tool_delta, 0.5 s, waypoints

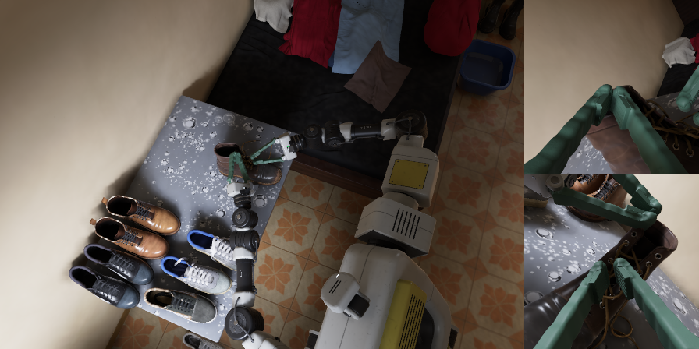R -82 1408 642, -94 19 -28, -34 -67 67, 7. L -153 1347 628, -17 -5 98, 69 70 15, 0. Camera 1540, -3 93 38, 100 4 0

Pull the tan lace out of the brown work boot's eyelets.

R500498505481485532501 L492503499499499500501
